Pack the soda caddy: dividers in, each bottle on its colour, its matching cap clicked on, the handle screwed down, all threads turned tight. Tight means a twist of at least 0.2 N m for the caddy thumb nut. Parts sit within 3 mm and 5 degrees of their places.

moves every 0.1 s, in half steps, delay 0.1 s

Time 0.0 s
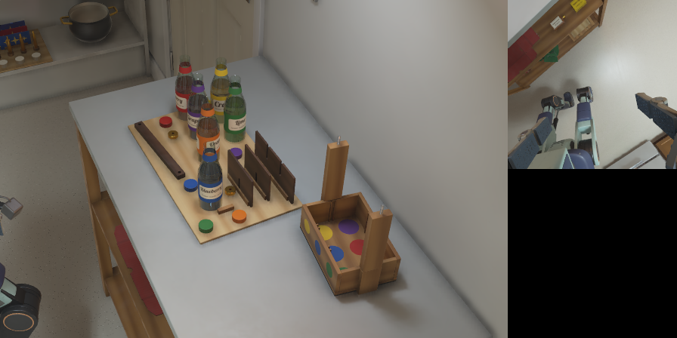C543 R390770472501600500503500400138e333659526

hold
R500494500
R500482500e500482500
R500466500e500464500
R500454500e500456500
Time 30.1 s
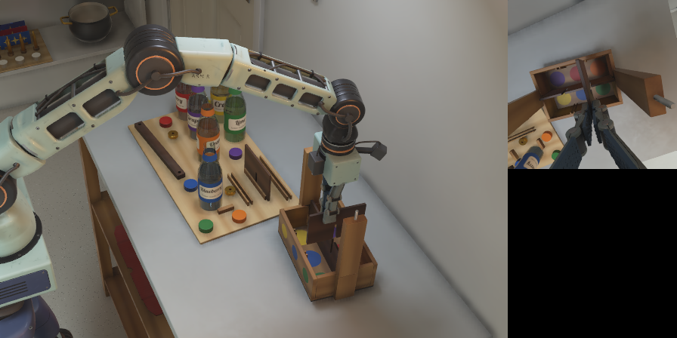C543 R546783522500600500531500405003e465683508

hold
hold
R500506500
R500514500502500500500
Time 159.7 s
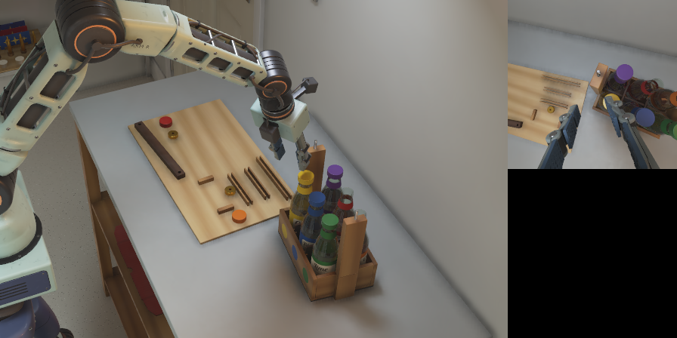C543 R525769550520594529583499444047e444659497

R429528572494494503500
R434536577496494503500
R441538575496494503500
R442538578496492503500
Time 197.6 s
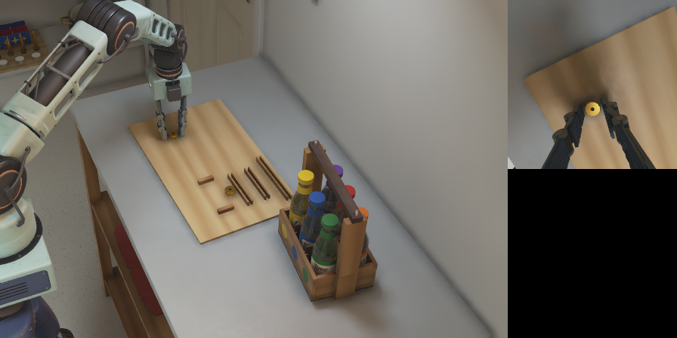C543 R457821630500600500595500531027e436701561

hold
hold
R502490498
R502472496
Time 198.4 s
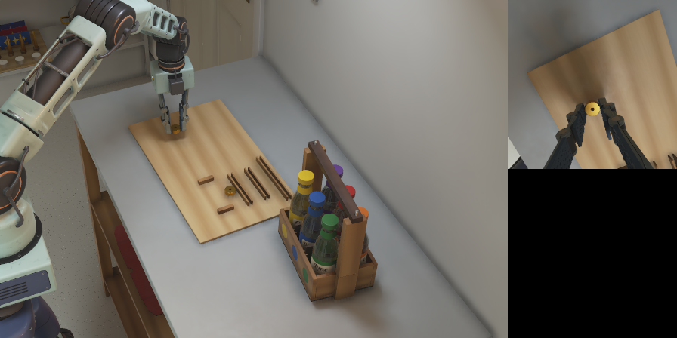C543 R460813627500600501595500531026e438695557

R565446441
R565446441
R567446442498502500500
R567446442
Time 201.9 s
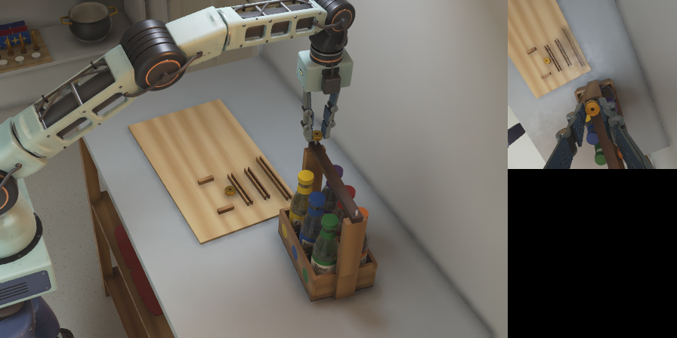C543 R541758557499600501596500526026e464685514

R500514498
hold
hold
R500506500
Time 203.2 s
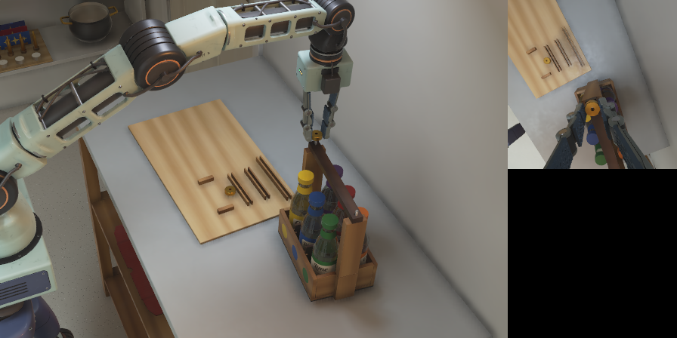C543 R540757557499600501596500526026e464685514

R498500498500500498500
R500502500
R500510500
R500516500
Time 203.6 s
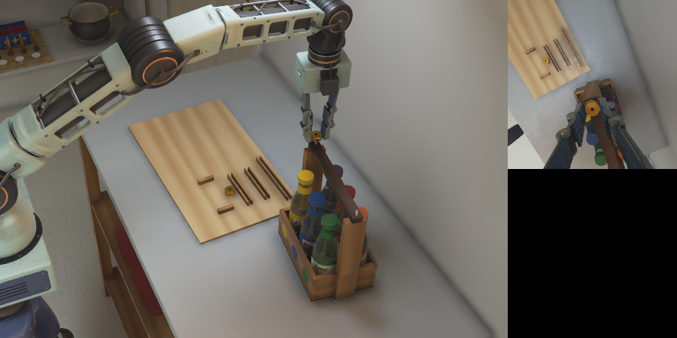C543 R540758557501600501596499526026e463683513

hold
hold
hold
R500502502500518500500
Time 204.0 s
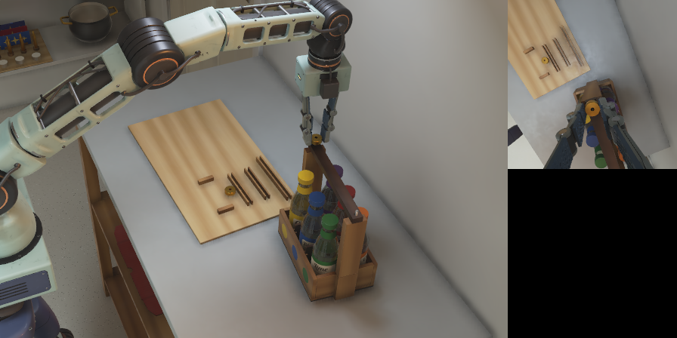C543 R540760557501600501596499526025e463684513

R500502502500542500500
R500502502500570500500
R500502502500594500500
R500502502500606500500
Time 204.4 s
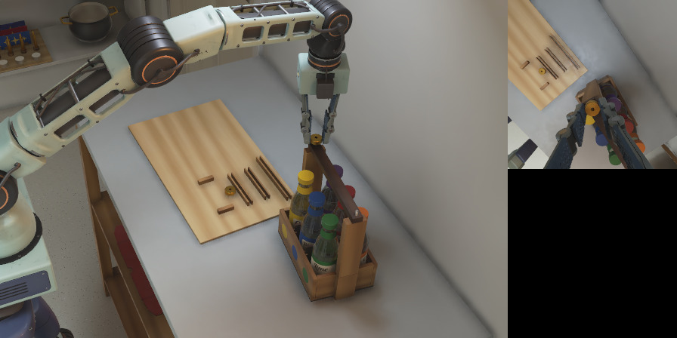C543 R540760557501600501600499496025e463683515

R498502502500608500500
R498502502502608500500
R498502502502610502500
R498502502502610502500
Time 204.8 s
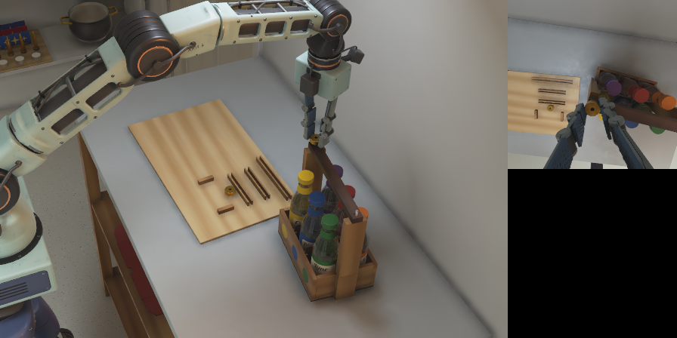C543 R541760557501600501567500426025e461682517

R498502502502608502500
R498502502502606502500
R498502502502608502500
R498502502502608502500
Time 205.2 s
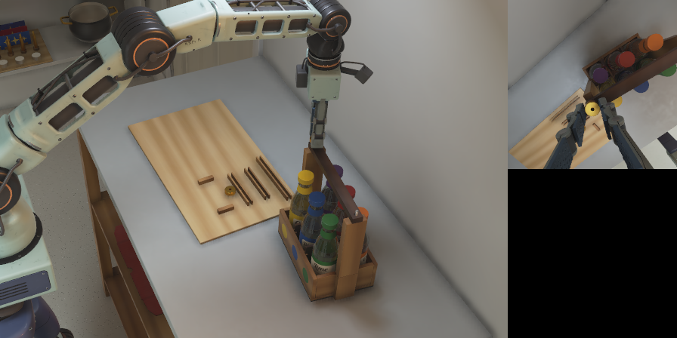C543 R541760557501600501492501400025e459682521

R498502502502610502500
R498502502502610500500
R498502502502608500500
R498502502502610500500
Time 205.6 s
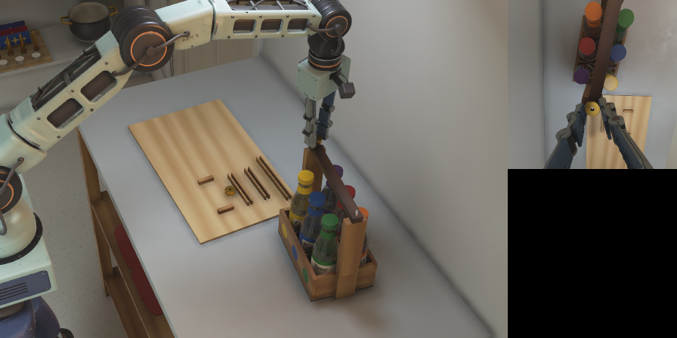C543 R540760557501600501422501437025e458683524

R498502502502610500500
R500502502502608500500
R500502504500608502500
R500502502500608502500
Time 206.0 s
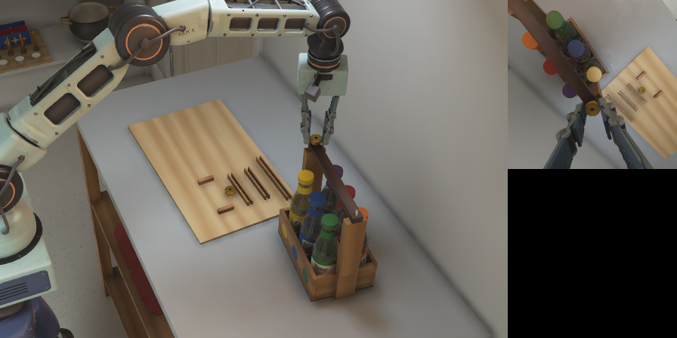C543 R540760557501600502401501514025e457683527

R500502502502602500500
R500502502502564500500
hold
hold
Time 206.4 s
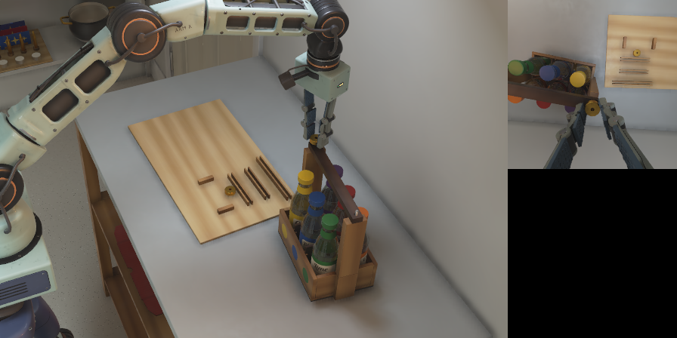C543 R540760557502600501431500573025e456684530

hold
R500502502500484502510
R500502502500462502500
R500502502500432500500
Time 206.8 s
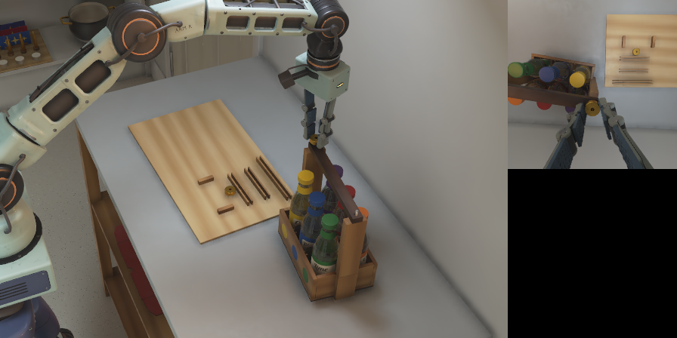C543 R540760557501600501429500571027e456684530

R500500498500408498500
R500500498500400500500
R502500498500398500500
R502500500500396500500
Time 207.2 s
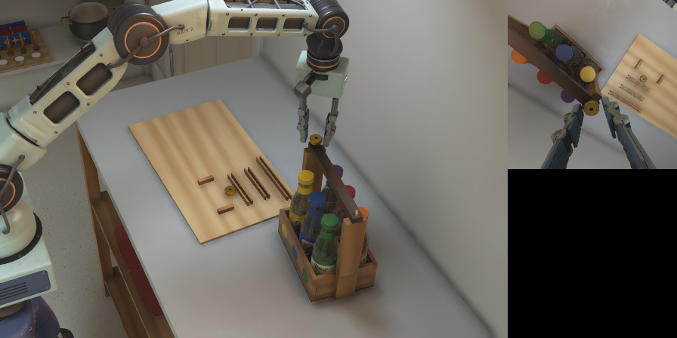C543 R540760557501600501401501517036e457683527

R500498500500394498500
R500500500500396498500
R500500500500396500500
R500500500498394500500
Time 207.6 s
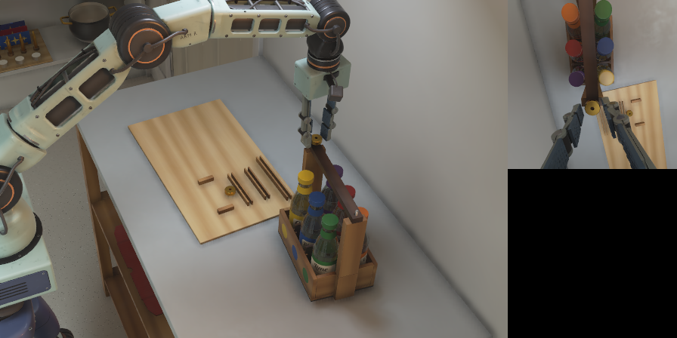C543 R540760557501600502418502443036e458683524

R500502500498394500500
R498500500500396500500
R500500498500396500500
R500500500500396498500
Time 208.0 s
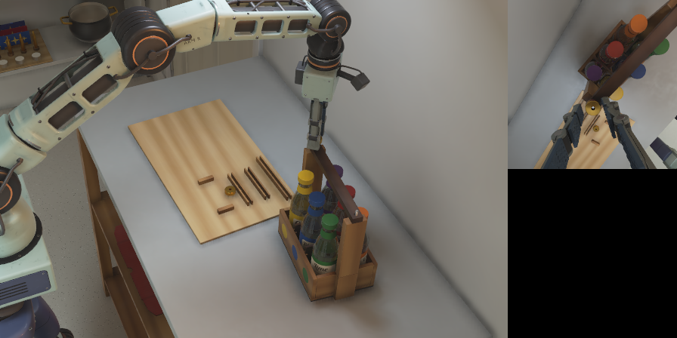C543 R540760557501600501483501401036e460683521

R500500502500394498500
R500500500500396500500
R500500498498396500500
R500502500498396500500
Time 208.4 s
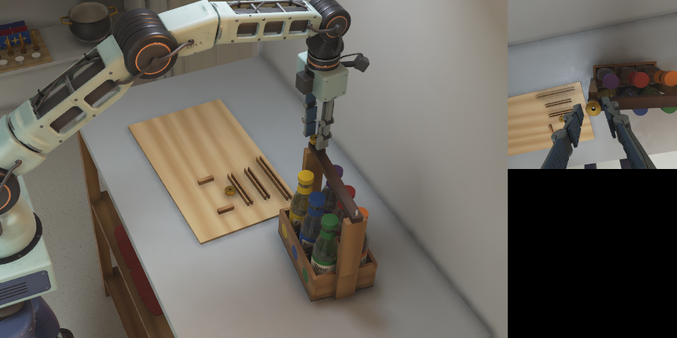C543 R540760557501600502558501418036e461683518

R500500502500396500500
R500500500500396500500
R500500500500396498500
R500500500500396498500
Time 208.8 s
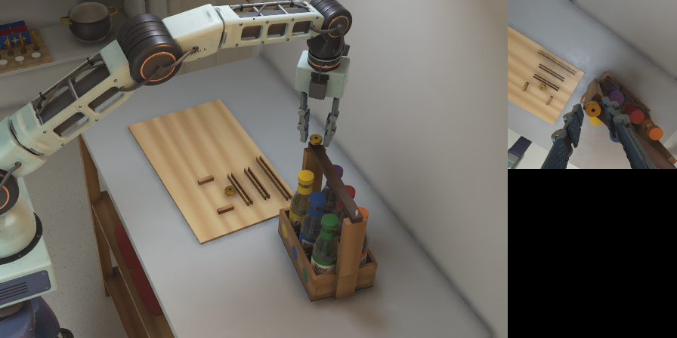C543 R540760557500600501599500483036e462683515

R500500500500396498500
R500500500500396500500
R500500500498396500500
R500500500498394498500
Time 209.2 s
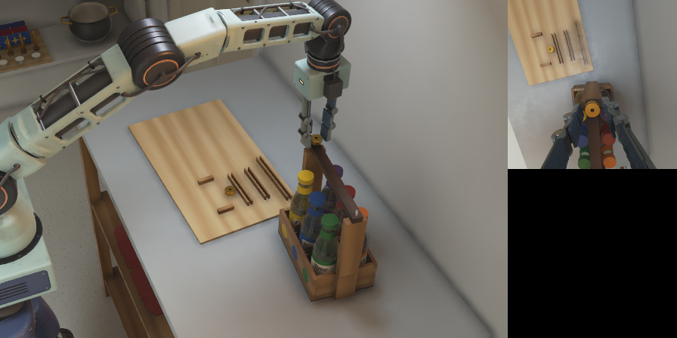C543 R540760557501600502582498557036e464684512

R500500500500396498500
R500500500500396500500
R500500500500402500500
R500500502500440500500
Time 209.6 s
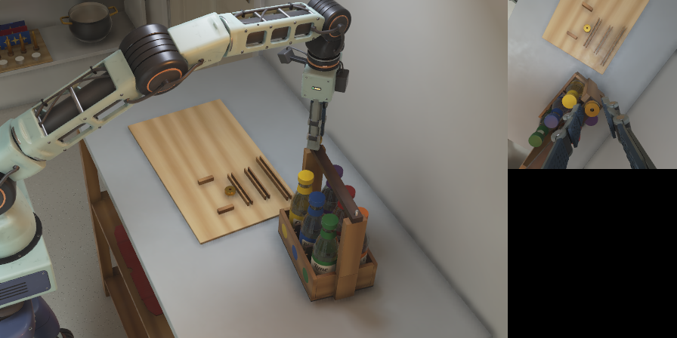C543 R540760557501600501517498599036e465685509

R500500500500478500500
hold
hold
R500500500500518500464
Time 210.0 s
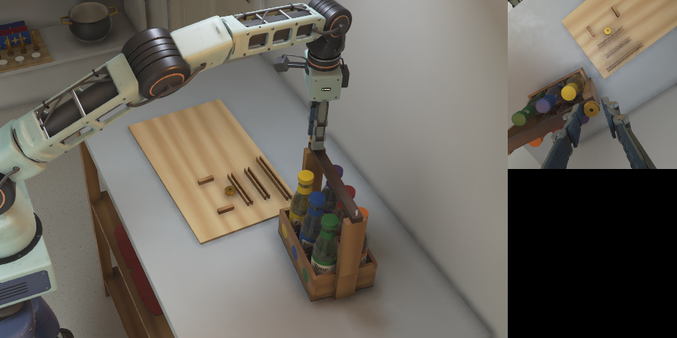C543 R540760557501600502490499599036e466685509

R500500500500538500500
R500500500500566500500
R500498500500590500500
R498498502502600500500
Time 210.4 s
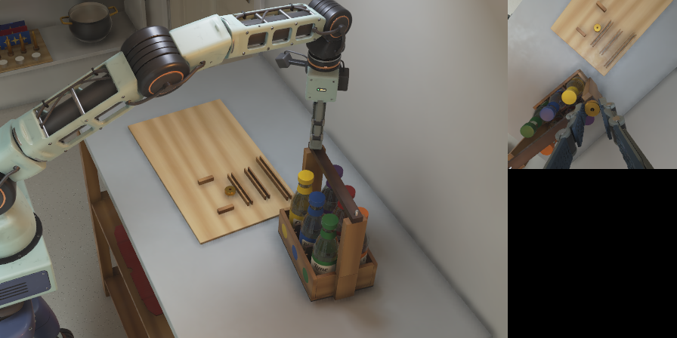C543 R540760557501600501518499598026e465685509

R498498502502604500500
R500498504502604502500
R500498504500604502500
R500498502500604500500
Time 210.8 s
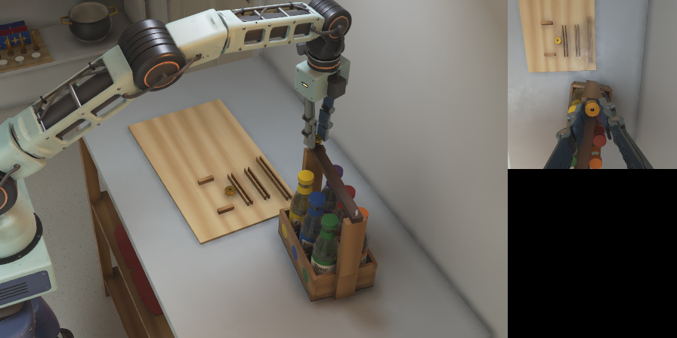C543 R540760557501600501581498558025e464684512

R500498502500604500500
R500498502502604502500
R500498502502604502500
R500498502500604502500
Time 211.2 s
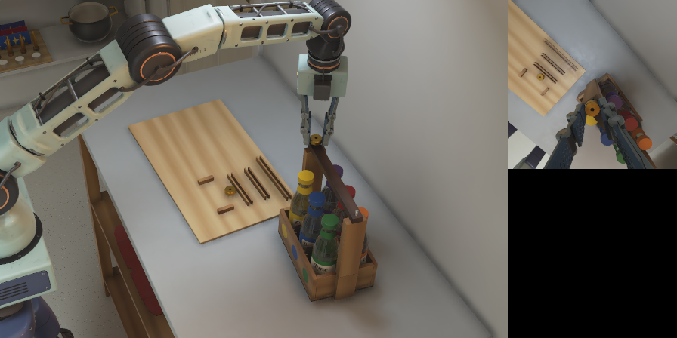C543 R540761557501600501599499484025e462683515

R500498502500604502500
R500498502502604500500
R500498502502604500500
R500498502502604500500
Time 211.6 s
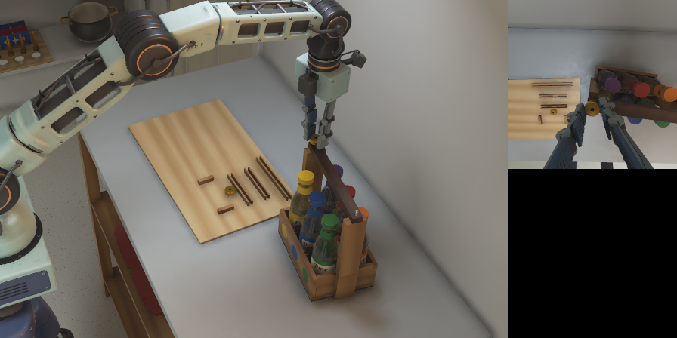C543 R540761557501600501559500419025e461683518

R500498502502604502500
R500498502502604502500
R500498502502604500500
R500498502502606500500
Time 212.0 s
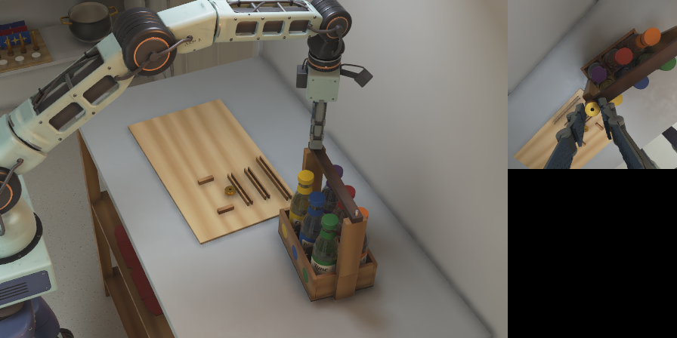C543 R540761557500600501486501401025e460683522

R500498502502604500500
R500498502502604500500
R500498502502604500500
R500498502500602500500
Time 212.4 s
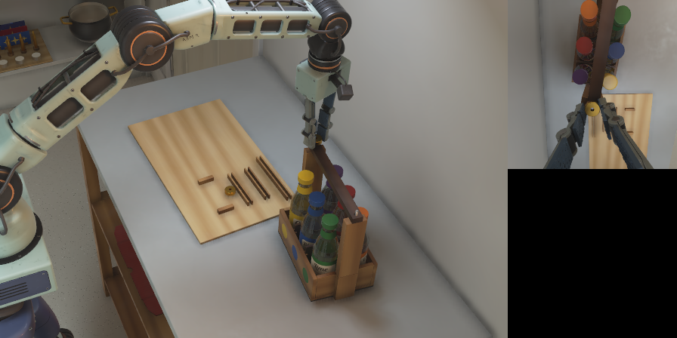C543 R540761557500600501419501441025e458684524

R500498502500604500500
R500498502500606500500
R500498502500606500500
R500498502502604500500
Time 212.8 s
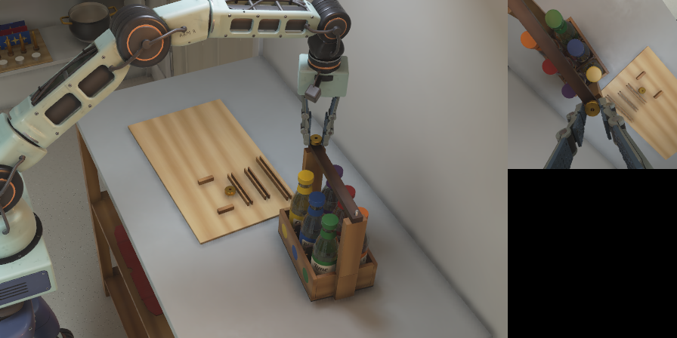C543 R540761557501600501401500514025e457684527

R500498502502596500500
R500498502500560500500
R500498502500522500500
hold
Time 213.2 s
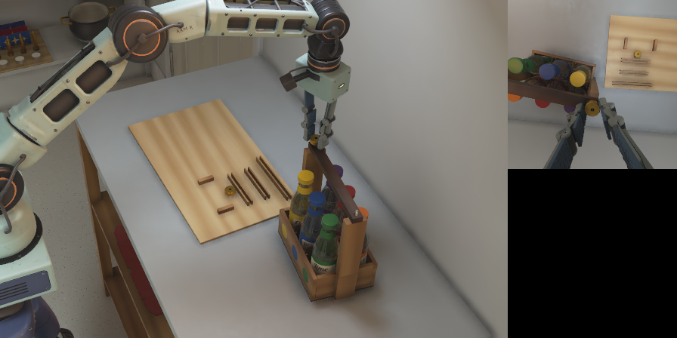C543 R540761557501600501429500571025e456685530

hold
R500498502500482500510
R500498502500462500500
R500498502500432500500
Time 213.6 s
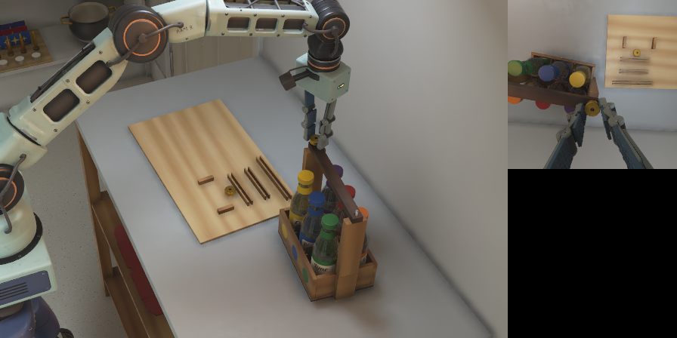C543 R540761557501600501428500569025e456685530

R500498502500408500500
R500498502500396500500
R500498502500394498500
R498500498500394498500
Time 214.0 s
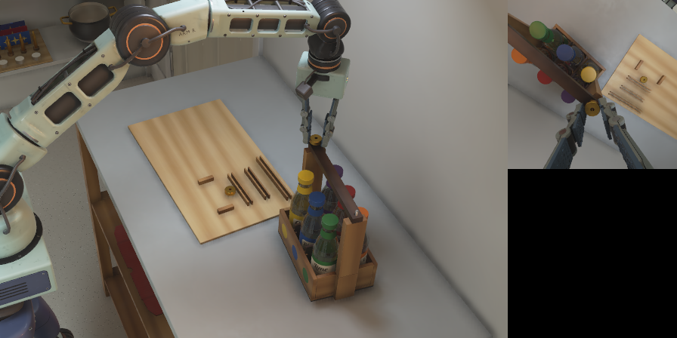C543 R540760557501600501401501516029e457684528

R498500496500396500500
R500500498500396500500
R500502500500396500500
R500502500498396500500
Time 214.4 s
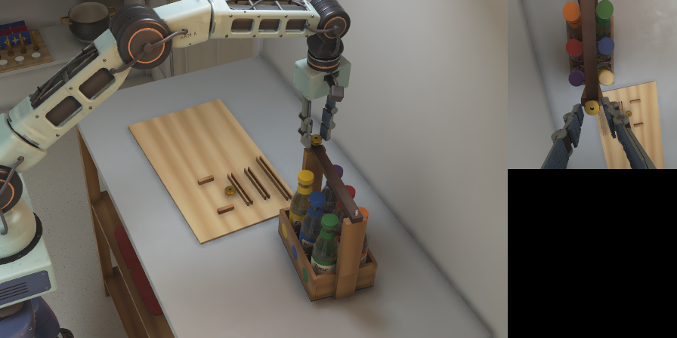C543 R540760557501600502419502441035e458683524

R500500498498396500500
R500500500500396500500
R500500500500396500500
R500500500500396498500
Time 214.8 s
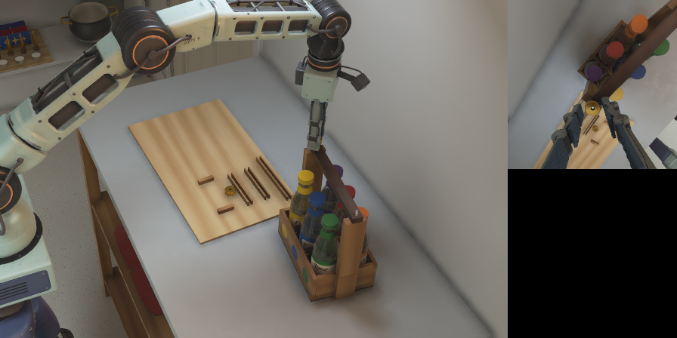C543 R540760557501600501484501401036e460683521

R500500500500396498500
R500500500500396500500
R500500500500396500500
R500500500498396500500
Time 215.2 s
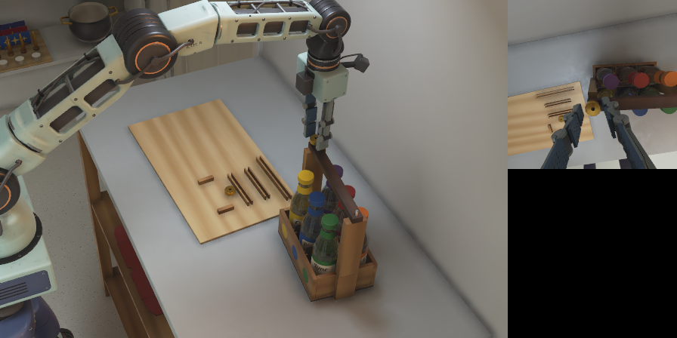C543 R540760557501600502558501419036e461683518

R500500500498396498500
R500500500500396498500
R500500500500396500500
R500500500500396500500
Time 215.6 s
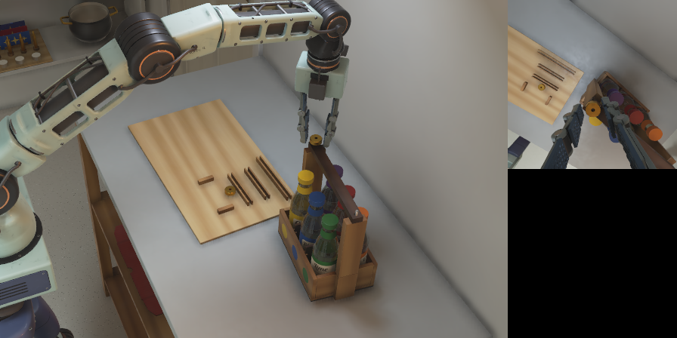C543 R540760557501600501599499484036e462683515

R500502502500396500500
R500500500500396498500
R500498500500396498500
R500498500498396498500
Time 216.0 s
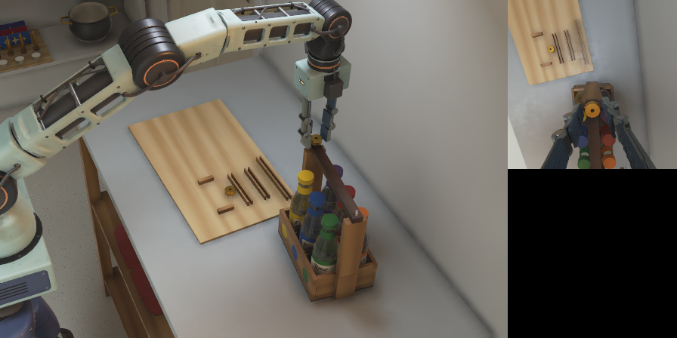C543 R540761557501600502582498558035e464684512

R500500500498396500500
R500502500500398500500
R500502500500404500500
R500500500500438500500
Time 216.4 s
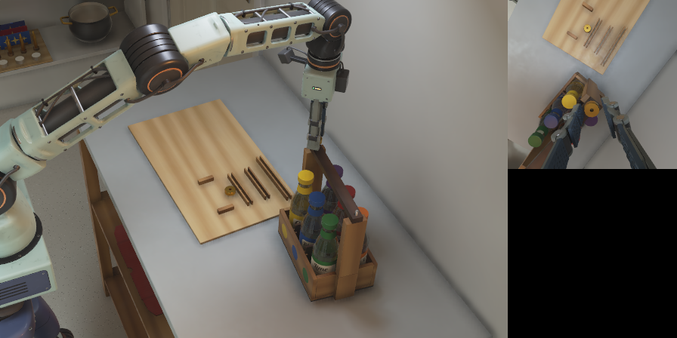C543 R540760557501600501517498598035e465685510

hold
hold
hold
R500500500500516500464
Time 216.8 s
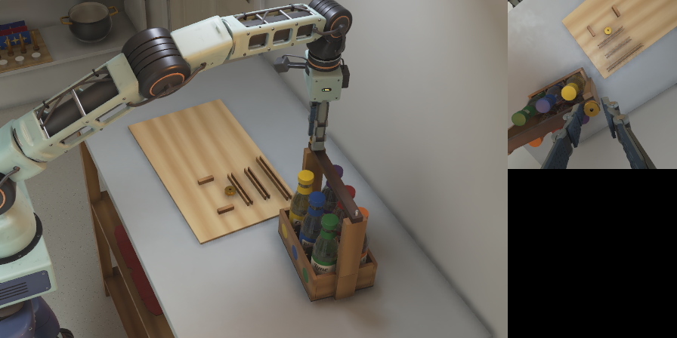C543 R540760557501600502490499599036e466685509

R500500500500538500500
R500500502500566500500
R500500500500590500500
R500500502500602500500
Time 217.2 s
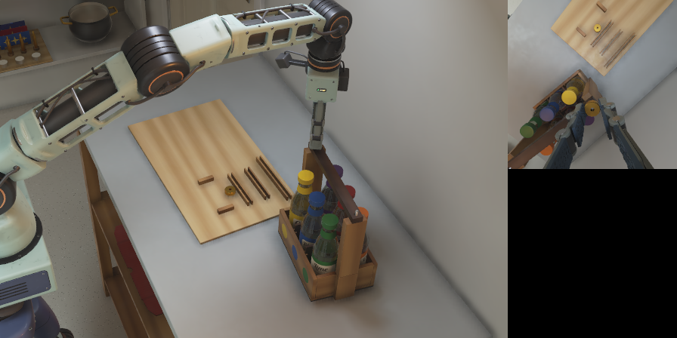C543 R540761557501600501518499598026e465685510

R500500502500604500500
R500500502502604500500
R500500502502604500500
R500500502502604500500
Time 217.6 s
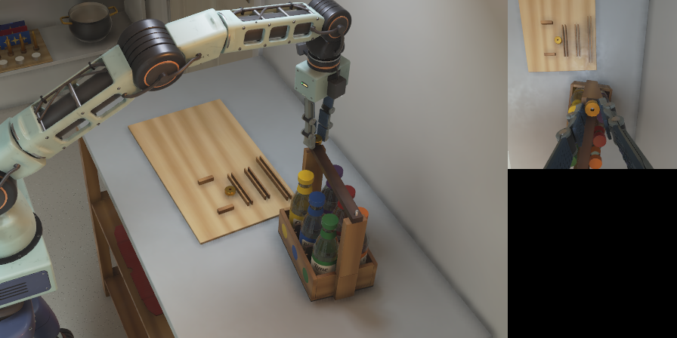C543 R540761557501600501581498558025e463684512

R500500502500604500500
R500500502502606502500
R500500502502606502500e497500506
R500500502502604502500
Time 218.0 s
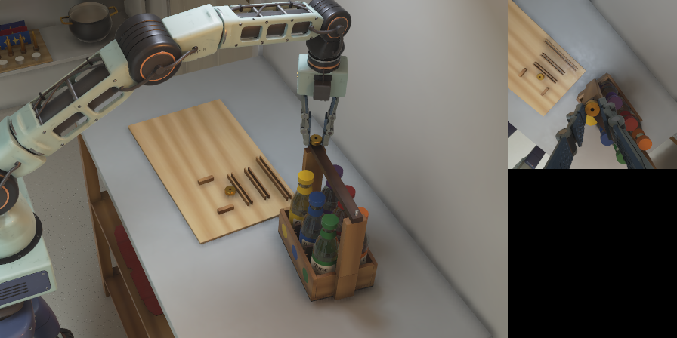C543 R540761557501600501599499484025e462683515

R500500502502604502500
R500500502502604502500
R500500502502604502500
R500500502502604502500
